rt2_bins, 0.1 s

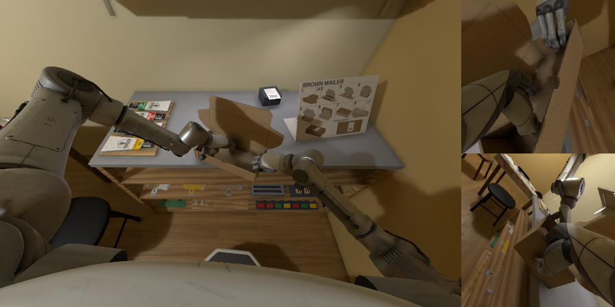R 528 -93 856, 29 20 -93, 14 96 25, 3, tips 18 46 131, 25 67 135, 6 65 136, -11 64 131. L 600 91 847, 11 4 -99, -46 89 -2, 78, tips 11 -4 134, 24 -99 135, 6 -98 135, -12 -99 131. Base. Head 5 53. Camera 130 7 1491, 60 5 -80, 9 -100 0

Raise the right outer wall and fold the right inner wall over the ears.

0 128 128 128 128 128 128 255 128 126 130 128 130 129 128 129 129 128 129 128 129 127 132 128 128 122 61 128 129 128 128 128 128 128 128 128 128 128 128 128 128 128 128 128
